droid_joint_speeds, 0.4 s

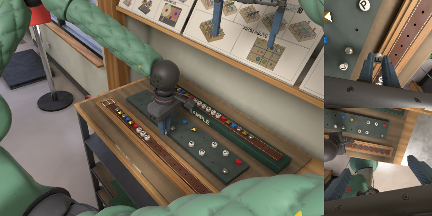R joints 4 134 29 106 142 -101 32, 509 -389 460, 0 0 -100, 0 -100 0, 110. L joints 128 8 -110 113 -58 65 -11, 538 -187 82, 1 -1 -100, -98 20 -1, 17. Torso joints 489. Camera -80 -501 683, 71 37 -59, 47 -88 1

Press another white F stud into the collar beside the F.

[0.00, 0.00, 0.00, 0.00, 0.00, 0.00, 0.00, 0.00, 0.00, 0.11, 0.04, 0.22, -0.09, -0.02, -0.29, 1.00, 0.000]
